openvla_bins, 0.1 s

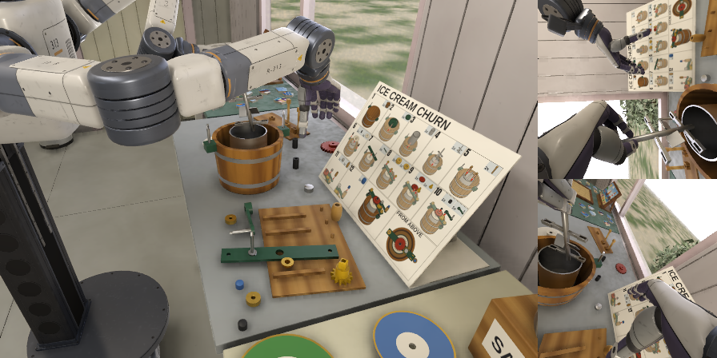R 95 -128 820, 0 85 53, 38 -49 78, 96, tips 15 -12 123, 21 106 124, 4 106 125, -13 107 122, -28 104 102. L -71 -251 913, 37 8 92, -93 6 37, 0, tips 18 -35 124, 16 -53 125, 7 -44 67, -10 -41 60, -22 -40 54. Base. Camera 1341, 0 -85 -53

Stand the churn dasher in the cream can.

128 128 128 128 128 128 255 128 128 128 128 128 128 128 128 128 128 128 128 128 128 128 128 131 130 133 127 130 1 128 128 128 128 128 128 128 128 128 128 128 128 128 128 128 128 128 128
